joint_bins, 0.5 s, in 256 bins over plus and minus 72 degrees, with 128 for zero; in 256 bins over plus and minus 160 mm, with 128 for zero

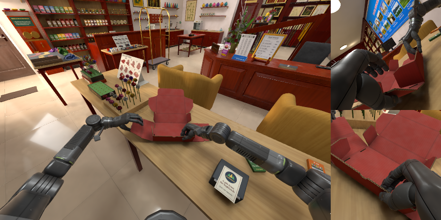R joints 47 46 -60 105 55 -43 44, 490 -88 865, -4 47 -88, 95 29 11, 0, tips 14 40 124, 20 53 125, 5 51 124, -12 48 121, -28 51 110. L joints 37 37 -26 71 124 -69 -83, 525 179 908, 17 -68 -71, -17 69 -70, 54, tips 15 -11 125, 21 -81 126, 4 -80 125, -12 -81 122, -27 -83 109. Torso joints 298. Base. Head 2 38. Camera 96 3 1399, 77 2 -64, 3 -100 0

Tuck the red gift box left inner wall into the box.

126 129 128 129 126 131 128 0 129 128 128 128 128 128 128 128 128 128 128 128 128 128 128 146 113 117 126 119 132 142 134 128 126 127 128 128 128 128 128 128 128 128 128 128 128 128 127 128 128 128 128 128
